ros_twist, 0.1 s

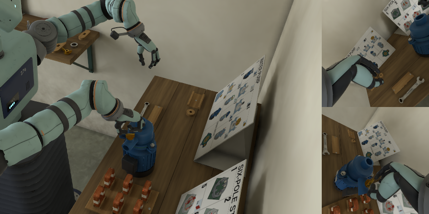R 513 -76 225, 1 -2 -100, 86 51 0, 7, tips 14 26 91, 15 54 91, 6 36 62. L 481 236 267, 0 1 -100, -99 14 0, 16, tips 13 -25 105, 18 -53 105, 3 -54 105. Base. Camera 702 -716 938, -12 74 -67, 97 23 8

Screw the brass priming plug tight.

right_twist: {linear: {x: 0.006, y: 0.005, z: 0.002}, angular: {x: 0.01, y: -0.02, z: 1.91}}
right_gripper: {position: 0.007}
right_thumb: {thumb_x: 0.000, thumb_y: 0.000, thumb_z: 0.000}
right_index: {index_x: 0.000, index_y: 0.000, index_z: 0.000}
right_middle: {middle_x: 0.000, middle_y: 0.000, middle_z: 0.000}
left_twist: {linear: {x: 0.000, y: 0.000, z: 0.000}, angular: {x: 0.00, y: 0.00, z: 0.00}}
left_gripper: {position: 0.016}
left_thumb: {thumb_x: 0.000, thumb_y: 0.000, thumb_z: 0.000}
left_index: {index_x: 0.000, index_y: 0.000, index_z: 0.000}
left_middle: {middle_x: 0.000, middle_y: 0.000, middle_z: 0.000}
cmd_vel: {linear: {x: 0.000, y: 0.000}, angular: {z: 0.00}}
